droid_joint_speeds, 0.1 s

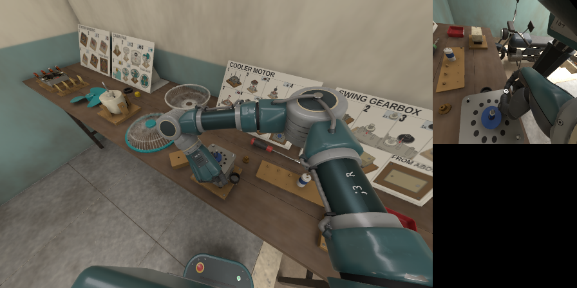R joints 94 -4 -103 90 115 -115 -113, 373 49 112, 24 -34 -91, -80 -59 1, 4, tips 18 34 105, 18 61 107, 6 45 63, -10 43 56, -22 42 51. Torso joints 637. Base. Camera 129 15 555, 63 13 -76, 20 -98 0

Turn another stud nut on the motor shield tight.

[0.20, 0.12, -0.08, 0.22, 0.04, 0.32, -0.64, 0.95, 0.000, 0.000, 0.000, 0.000, 0.000, 0.000, 0.000, 0.000, 0.000, 0.000, 0.000, 0.000, 0.000, 0.000, 0.000, 0.004, 0.000, 0.000, 0.00]
